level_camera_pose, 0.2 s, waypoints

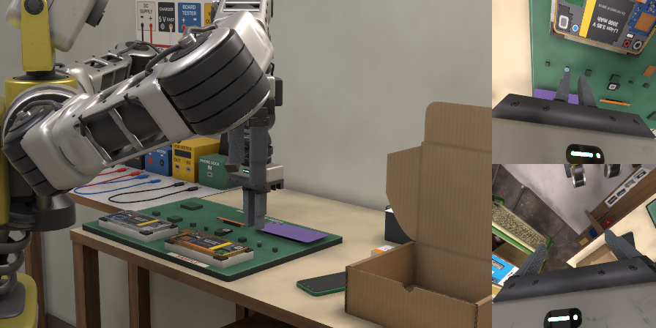R 1 233 1062, 0 100 0, -23 0 97, 110. L 18 460 1563, 0 100 0, -71 0 70, 16. Base. Camera 521, 0 21 98, 100 0 0
R500558516500600500477500597110 L504615641500600500429500570016 B500500500

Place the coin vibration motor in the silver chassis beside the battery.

R500558515 L508617639500600500428500570016
